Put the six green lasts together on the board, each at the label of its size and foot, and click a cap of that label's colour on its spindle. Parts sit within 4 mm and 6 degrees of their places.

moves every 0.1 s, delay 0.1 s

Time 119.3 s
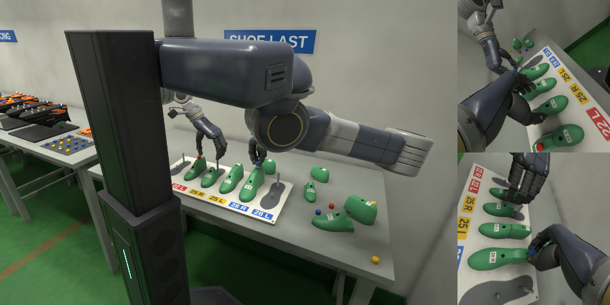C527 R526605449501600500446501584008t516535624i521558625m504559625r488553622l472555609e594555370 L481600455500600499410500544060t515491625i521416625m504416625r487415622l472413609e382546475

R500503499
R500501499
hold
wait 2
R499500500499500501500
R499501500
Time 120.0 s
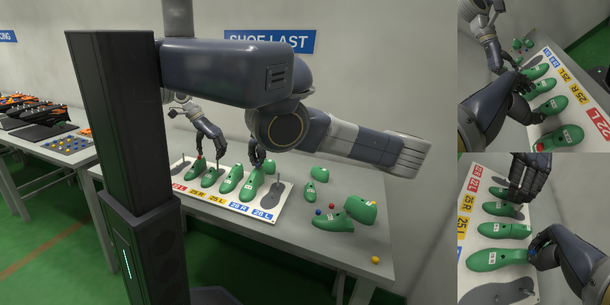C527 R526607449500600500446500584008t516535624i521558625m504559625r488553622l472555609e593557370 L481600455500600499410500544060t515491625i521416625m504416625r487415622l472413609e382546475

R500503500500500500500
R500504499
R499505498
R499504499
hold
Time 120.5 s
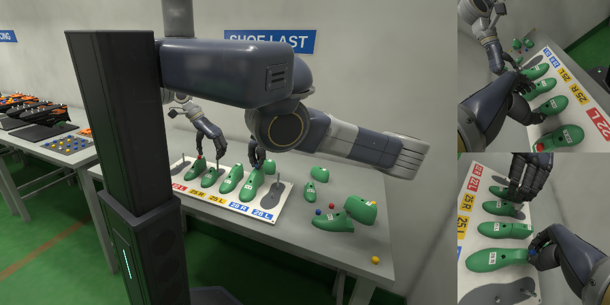C527 R526608449500600499446500584008t516535624i521558625m504559625r488553622l472555609e593558370 L481600455500600499410500544060t515491625i521416625m504416625r487415622l472413609e382546475

hold
hold
Rt500506499i500496499m500497499
R500500499t500501500i500500501m500499500
Rt500499500i500502500m500502500r500502500l500502500
R499498499t500498500i500503500m500503500r500503500l500503500
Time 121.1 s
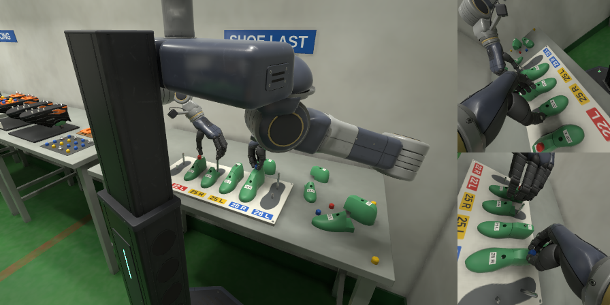C527 R526609450500600499446500584010t515534624i521558626m504560625r488553622l472555609e593558370 L481600455500600500410500544060t515491625i521416625m504416625r487415622l472413609e382546475

R499495499t500497499i500504499m500504499r500505500l500505500
R499493499t500494500i500507500m500506500r500509500l500509500
R499491500m500504500r500511500l500510500
R499490502l500508500
R497492507e501493511
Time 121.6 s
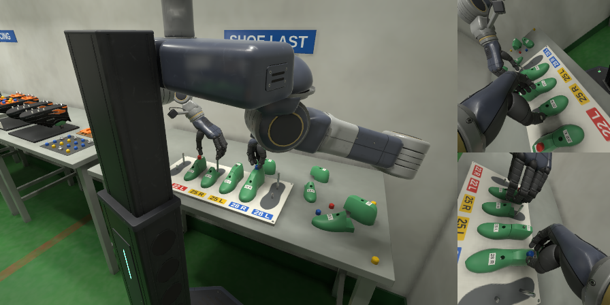C527 R526607450500600499446500584022t515529624i521566626m504566625r488563622l472565609e593557371 L481600455500600500410500544060t515491625i521416625m504416625r487415622l472413609e382546475

R495496512
R496499511
R497502507t500499500
R498506503
R499509500
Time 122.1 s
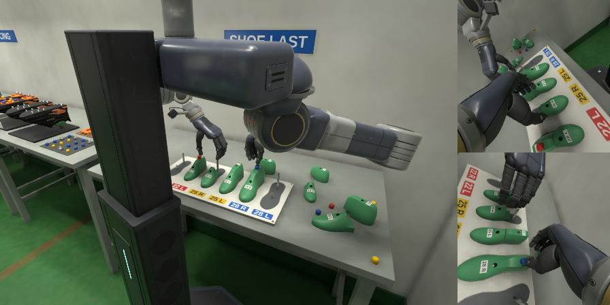C527 R524605455500600499446501584024t515527624i521567626m504566625r488567622l472569609e593555377 L481600455500600499410500544060t515491625i521416625m504416625r487415622l472413609e382546475

R500510499
R501513498
Rt500500501
R501512499
hold
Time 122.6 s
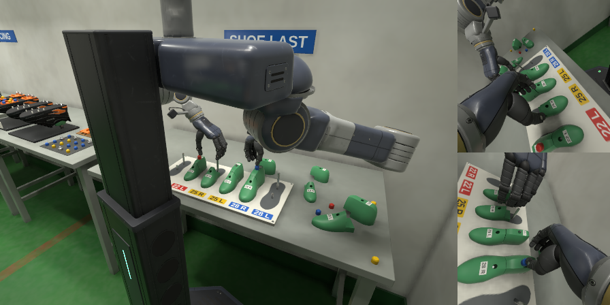C527 R523606455500600500446500584025t515527623i521567626m504566625r488567622l472569609e592556378 L481600455500600500410500544060t515491625i521416625m504416625r487415622l472413609e382546475

hold
Rt501500502
R501510499 L500499502
R501502499 L498498513500496500500
R505492497t501497501i500502500m500503500r500503500l501503500 L495497528501491500500
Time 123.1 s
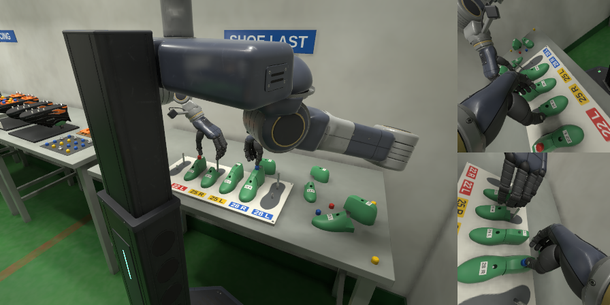C527 R523606455500600499446501584025t514527625i521567626m504566625r488567622l472569609e592556378 L481600455500600500410500544060t515491625i521416625m504416625r487415622l472413609e382546475

R520486492502498501500 L492496543501484500500
R536486484501495501500t500498499e507488463 L490494552500477500500
R548491479501493500500l500501500e505491454 L490493557500475500500
R555497477501492500500e500497453 L490494559501474500500
R557500478500491500500 L490495560501474500500
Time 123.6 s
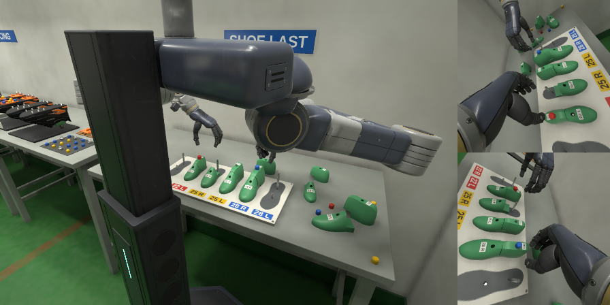C527 R538601450500600500441500580029t515525625i521569626m504569625r488570622l473572609e595552364 L476598479500600500401500512060t515491625i521416625m504416625r488415622l472413609e376544466

R557500479500490500500 L489495560501475500500e501491503
R557500478500490500500 L489494559501475500500e504490508
R557500478500491499500 L489494557501475500500e506490511
R556500478500491499500 L491495547501480500500
R556499478500491499500 L494496535501487500500
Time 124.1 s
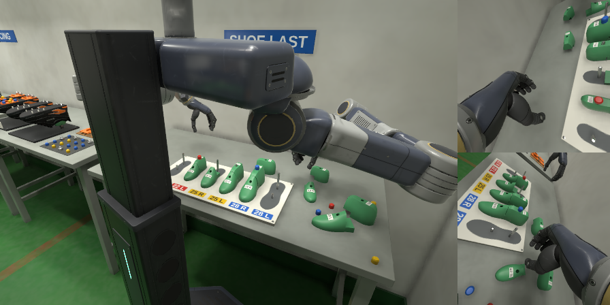C527 R569601439499600500428499569030t515524625i521569626m504569625r488570622l473572609e593554347 L470595512500600500407500464060t515491625i521416625m504416625r488415622l472413609e377540467

R556500477499491500500e502495501 L496498522501493500500
R557500477499491500500e504491506 L497499512500497500500
R557500478500491499500e505492512 L499499505
R556501479500491499500e506491518 L499499501
R555505479500491499500e507491524
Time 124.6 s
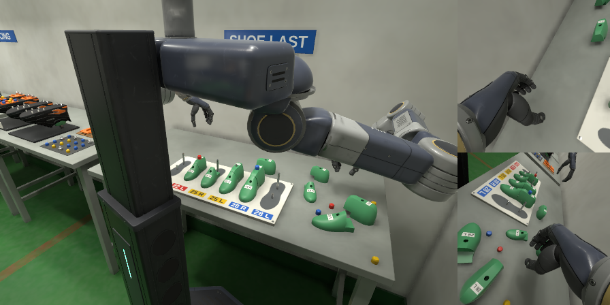C527 R601601428499600500417499556030t515524625i521569626m504569625r488570622l473572609e593552347 L468594524500600500412500452060t515491625i521416625m504416625r488415622l472413609e379539471

R551510480500491499500e506492529
R538515485499494499500
R523517491499497499500
R510515495
R503510498
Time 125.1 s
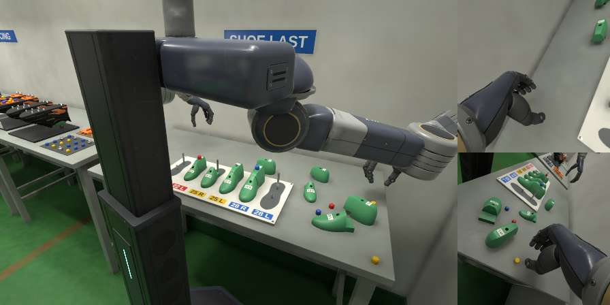C527 R625607420499600501411499546030t515524625i521569626m504569625r488570622l473572609e595549360 L468594524500600500412500452060t515491625i521416625m504416625r488415622l472413609e379539471

R500505499
R500502499
hold
hold
hold
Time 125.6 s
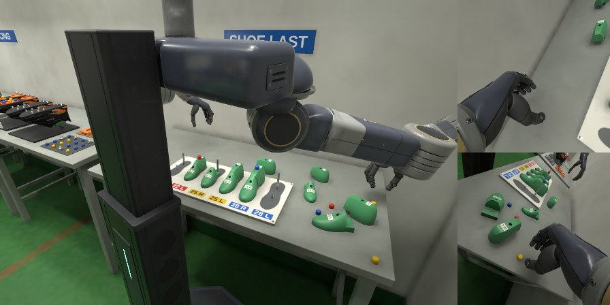C527 R626610419500600500411500546030t515524625i521569626m504569625r488570622l473572609e595550362 L468594524500600500412500452060t515491625i521416625m504416625r488415622l472413609e379539471

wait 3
L499500500
hold
hold
L499499499
R499501499
R499506500
R499512500
R499519500
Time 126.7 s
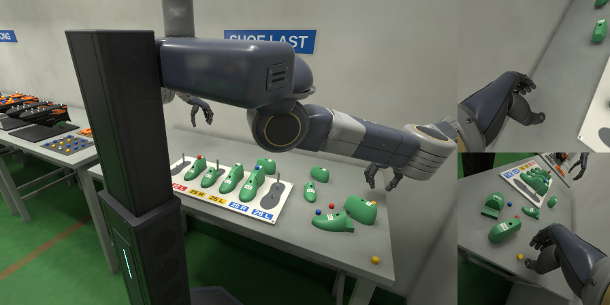C527 R626611419500600500411500546030t515524625i521569626m504569625r488570622l473572609e595551362 L467594524500600500412500452060t515491625i521416625m504416625r488415622l472413609e379539471

R499525500
R500526500500500499500
R499524500t500505500i500495500m500496500r500495500l500496500
R499519499t500511500i500494500m500489500r500489500l500489500
R499514499t500508500i500494500r500494500
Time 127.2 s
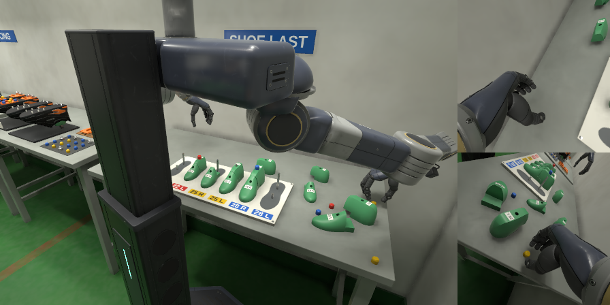C527 R626624420500600500411500546028t515525625i521568626m504569625r488569622l473571609e593557366 L467594524500600500412500452060t515491625i521416625m504416625r488415622l472413609e379539471

R499509499i500493500m500495500r500494499l500495500
R499505499t500502499i500497499r500497499l500498500
Rt500507498i500495498m500499499r500493500l500496500
Rt501513496i499494498m500497499r500495500
Rt501514496i499493498
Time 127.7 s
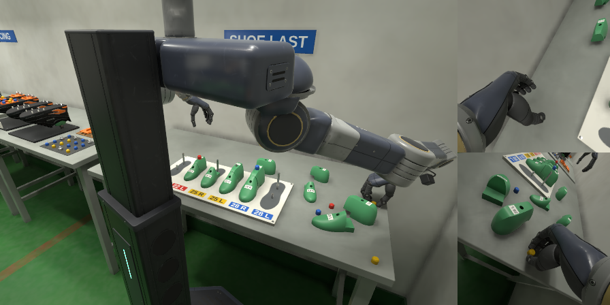C527 R626629420500600500411500546012t515533624i521561625m504560625r488560621l472561609e593559368 L467594524500600500412500452060t515491625i521416625m504416625r488415622l472413609e379539471

Rm501496499
Ri500492497r500499500l500499500
Ri500491497m501495498
Rl500499500
hold
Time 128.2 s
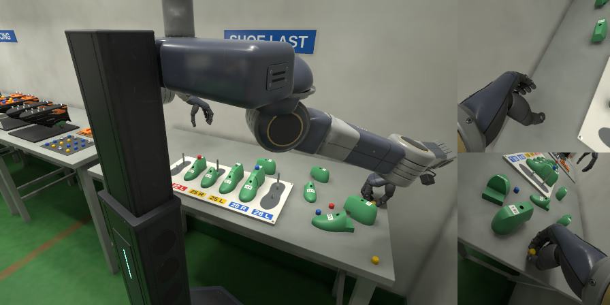C527 R626629420500600500411500546009t515536624i521560625m504559625r488555622l472557609e593559368 L467594524500600500412500452060t515491625i521416625m504416625r488415622l472413609e379539471

hold
R499488499e503492496
R499475499e506486492
R499463499
R497455500
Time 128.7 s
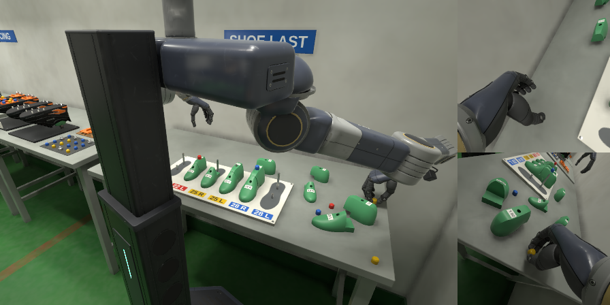C527 R626624420501600500411500546009t515536624i522560625m504559625r488555622l472557609e594556365 L467594524500600500412500452060t515491625i521416625m504416625r488415622l472413609e379539471

R486452504
R473457508e501487478
R458469514e499493478
R446482518e497500481
R440492520t502512496i499493498e496506486
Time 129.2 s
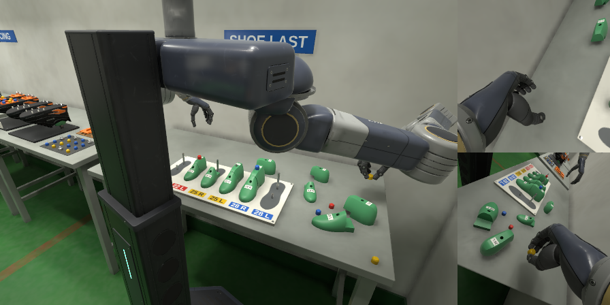C527 R618603422501600500411501546009t515536624i522560625m504559625r488555622l472557609e595549354 L467594524500600500412500452060t515491625i521416625m504416625r488415622l472413609e379539471

R439498521e497509494
R438500521e498509499
R438500521e499507504
R439500521e500506510
R439500521e501506515
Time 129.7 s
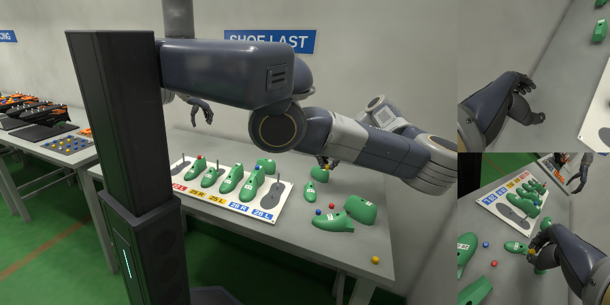C527 R585600433501600500411501546009t516536624i521561625m504559625r488555622l472557609e594552351 L467594524500600500412500452060t515491625i521416625m504416625r488415622l472413609e379539471

R439500520e502504520
R439500520e502503525
R439500520e502500531
R439500521e501500535
R439499520e498499542
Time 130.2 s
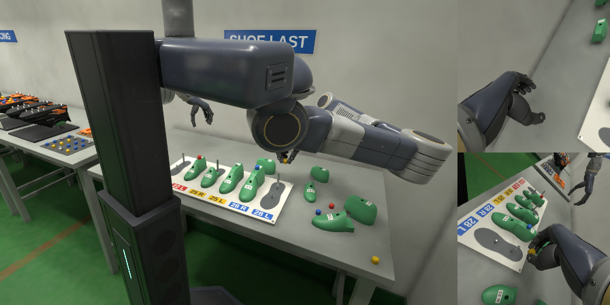C527 R548600445501600500411501545009t516536624i521561625m504559625r488555622l472557609e595553363 L467594524500600500412500452060t515491625i521416625m504416625r488415622l472413609e379539471

R439500520e495499545
R441504520e491499548
R445508519e487501547
R458513514501501501500e487506534
R473516508e490508520
